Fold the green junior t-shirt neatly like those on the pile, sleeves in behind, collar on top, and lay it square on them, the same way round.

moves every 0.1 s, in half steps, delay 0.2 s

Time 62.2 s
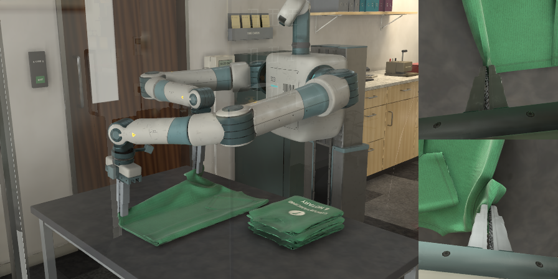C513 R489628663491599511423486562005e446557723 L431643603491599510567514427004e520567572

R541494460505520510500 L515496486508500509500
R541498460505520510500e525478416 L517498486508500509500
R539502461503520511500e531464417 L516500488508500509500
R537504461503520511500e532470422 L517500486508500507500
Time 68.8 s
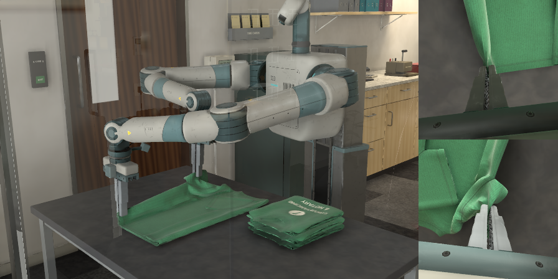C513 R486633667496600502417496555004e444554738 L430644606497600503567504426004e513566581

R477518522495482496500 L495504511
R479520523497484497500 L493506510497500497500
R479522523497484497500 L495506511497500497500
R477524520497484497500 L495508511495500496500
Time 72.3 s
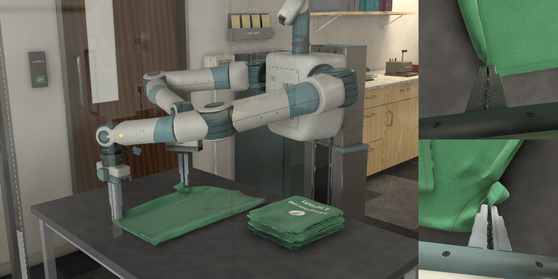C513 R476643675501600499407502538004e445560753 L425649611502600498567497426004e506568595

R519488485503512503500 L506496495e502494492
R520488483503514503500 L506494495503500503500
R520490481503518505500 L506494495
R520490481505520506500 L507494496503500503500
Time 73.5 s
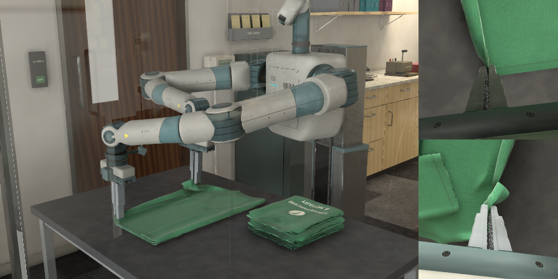C513 R486639665495600506423492564004e445559732 L427647608496600504567506426004e512567584

R523494478505520506500 L512494489505500504500
R523496478502520507500 L511494493507500506500
R523496480502520507500e510494451 L511494493
R523498478502520507500 L511496491505500506500
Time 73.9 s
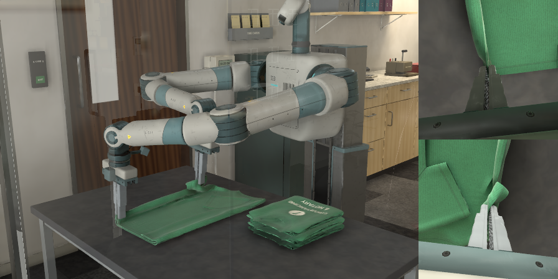C513 R490638661492599509432488572004e446559723 L428646607493600507567510426004e515568579

R523498478504520507500 L511496491505500504500
R521500477504520507500 L511498491507500506500
R521500477502520509500 L511498493507500506500
R523502478502520509500 L511498491507500506500
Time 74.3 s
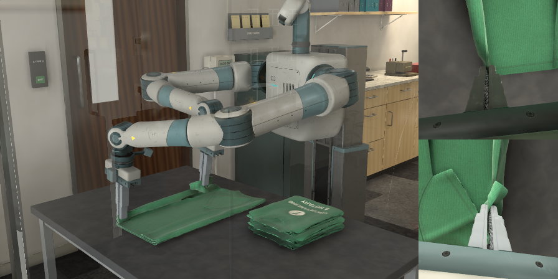C513 R494638657489599513442483580004e449558714 L430646605490599510566514427004e518568574

R523504478502520509500 L511498491507500506500
R523504478503520509500 L511498491508500507500
R521506477503520509500 L511500491508500507500
R521506477502522509500 L511500493508500507500
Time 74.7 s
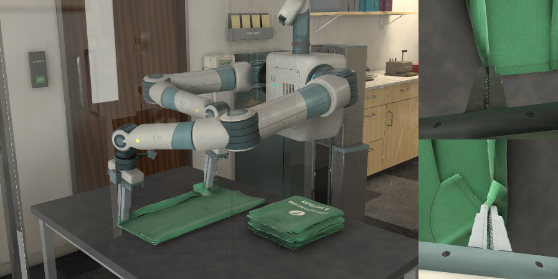C513 R497639653486598515453480586004e452559705 L432646603487598514566519427004e522570569

R521506479502522509500 L511500493507500506500
R520506481502522509500 L511500493507500506500
R520506483502520507500 L509500492507500506500
R518506482502516507500 L508500494507500506500
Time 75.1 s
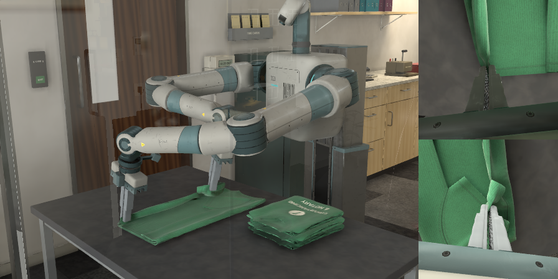C513 R501640649483597519465476591004e455560697 L433646602483597519565525428004e526571565

R516508482502514507500 L508500494
R515508484500512506500 L508502494503500503500
R515510484500512506500 L507502496503500503500
R515510486500510506500 L507502498503500503500
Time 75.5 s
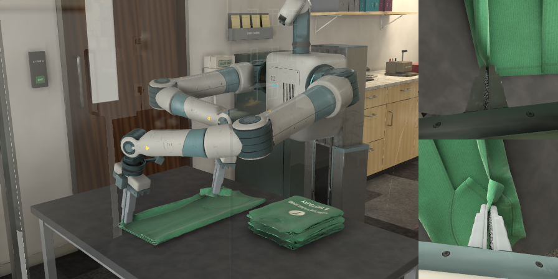C513 R503641646481596522475473593004e459562691 L434647600481596521564529429004e529573562

R514512488500510506500 L507502498503500503500
R514512488500510506500 L506502495503500503500
R512512489500512506500 L506502495503500503500
R512514489500512506500 L505502497505500504500
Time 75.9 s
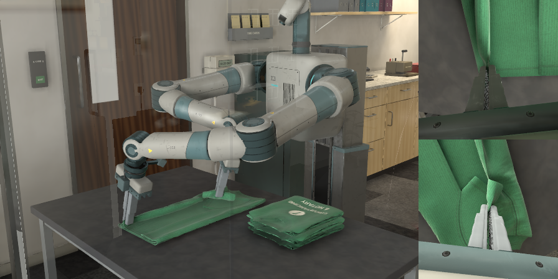C513 R506644643478595524483472594004e462563686 L435648599479595524564532430004e531574561

R509514490501510504500 L504502499
R509510492 L504502499503500503500
R505504497499504502500
hold
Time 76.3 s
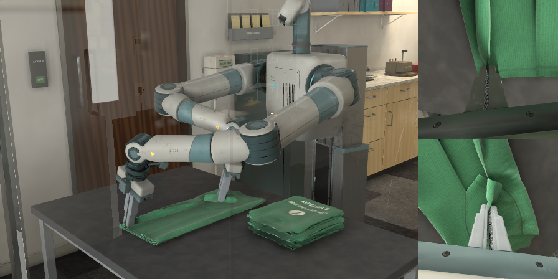C513 R507646641478594526488471595004e464565682 L436648599477594526563534430004e533575559

R501498502
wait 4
R499498504 L498498506
hold
hold
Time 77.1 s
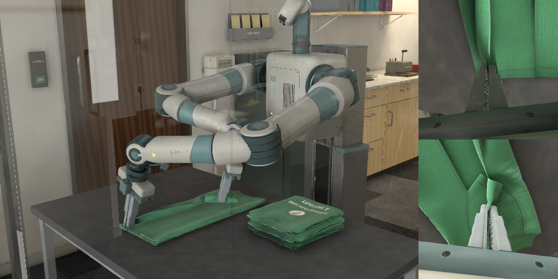C513 R508646641477594526489471595004e464566682 L436648598477594526563535431004e533576559

hold
hold
R501498502498500499507 L501496502496500499510
R501498502497500497517 L503496503494500498518
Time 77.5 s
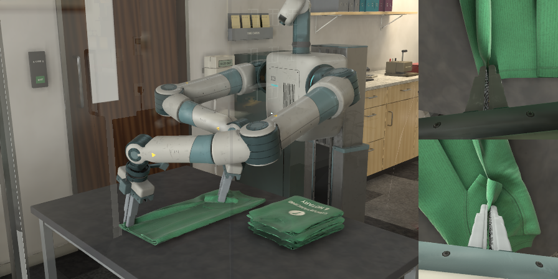C513 R507646641477594526489471595004e464566682 L436648599477594526563535431004e533576559

L503496503495500496500
R502500501495500496504 L504498501495500496504
R502500501495500496500 L502496501495500496500
R502500499495500496500 L502496499495500496500
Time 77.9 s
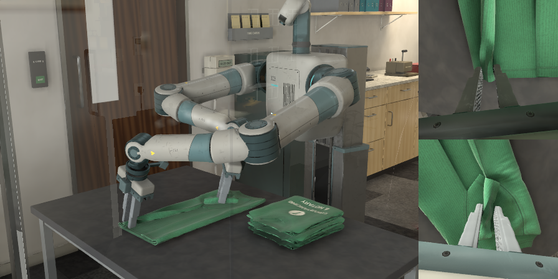C513 R507646641479595524489473596025e463566684 L436648599479595523564532430026e532575560

R503498497493500494500 L504496499493500494500
R504498493492500493500 L507498498490500491500
R505498489488500490500 L507498496488500490500
R507500483488500490500 L511498493488500490500
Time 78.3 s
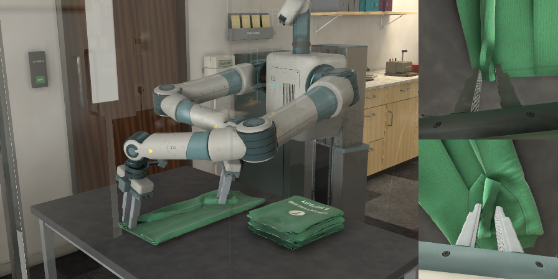C513 R508646640482596521488477597025e462566686 L436648598482596520564527428026e530573561

R508500479488500490500 L512498489488500490500
R510500474488500490500 L515498486488500490500e486486512
R508500473488500490500 L515498486488500490500e488482511
R508500473488500490500 L517498484488500490500
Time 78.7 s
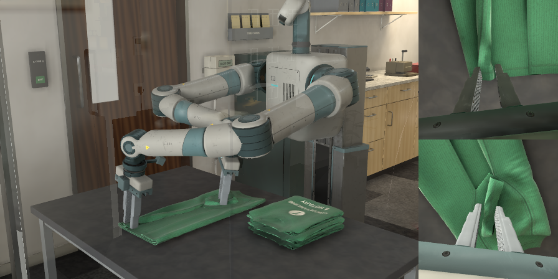C513 R509647637487598514487484598025e461568688 L438648596488598513566518427026e528571563

R506498475488500490500 L517498484490500491500
R505498476488500490500 L517498484488500490500
R502500480488500490500 L517496484488500490500
R501498484490498491500 L517496486488498490500
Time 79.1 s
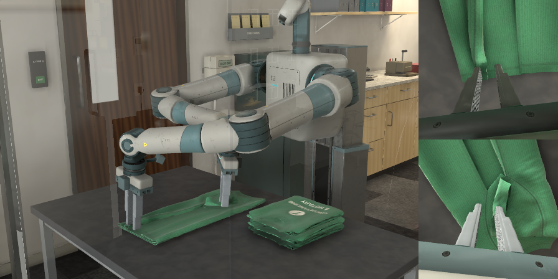C513 R510647632493599508486492599025e460570690 L441648593493600507567510426026e526568564

R497488491492492491500 L517488486492492491500
R493476496495482494503 L516480488495486494503
R490458499497476497500e488466511 L516462488497482497500
R489440503498472499505 L517448486499480498500
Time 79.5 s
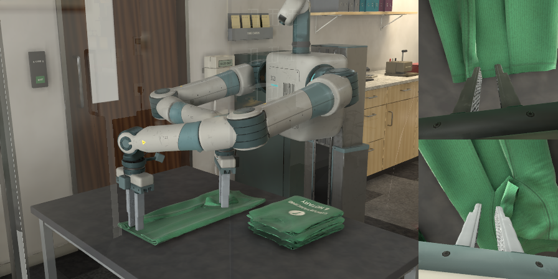C513 R509645629498600503482497598025e458570693 L443647590498600502570503428029e525567564

R488428507499472498500 L515438486498478499500
R485424508499472498500 L517436486499478498503
R483430509499472498500 L514442488499478498500
R483440507499474498500 L514450489497478497500
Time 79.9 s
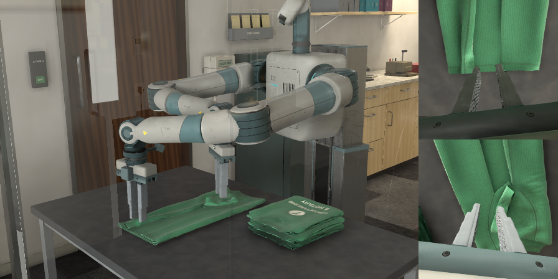C513 R507635630499600501466498594030e456562696 L446638588499600501578501438032e528562561

R488462507498482499500 L511468493
hold
R499494504 L502492501500498500500
hold
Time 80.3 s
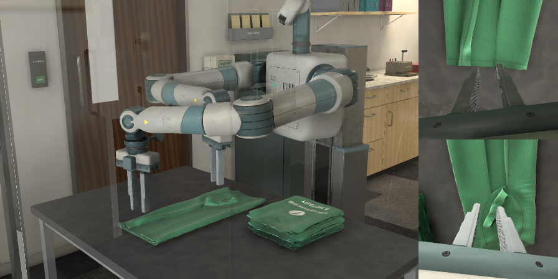C513 R504627631500600500455500589030e454557698 L448632586500600499584500445032e529558560

hold
hold
R482492503500486500500 L511494493500488500500
R461484505500472500503 L517492484500478500503
R444480504500462500500 L523490478500470500500e515494484
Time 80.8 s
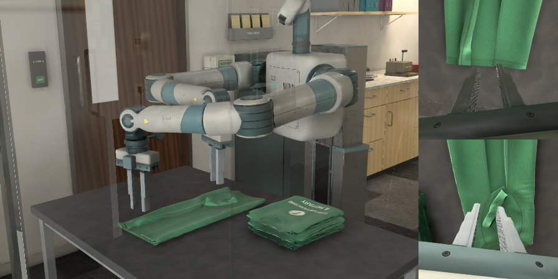C513 R504627631500600500453500588030e454557699 L448631586500600500585500447032e529558560

R442480506500460500500 L523490478500468500503e515492484
R441482503500458500500 L523490478500466500500
R441484501500458500500 L523492480500466500500
R442486499500458500500 L522492482500466500500
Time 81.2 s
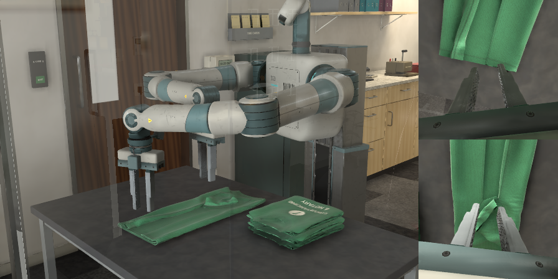C513 R494624631500600500434500575033e452554704 L451630582500600500593500463035e533557556

R442488497500458500503 L522492483500466500500
R441488495500458500500 L520492483500466500503
R444490492500458500500e495488511 L520494483500466500500
R445492490500458500500 L517494484500466500500
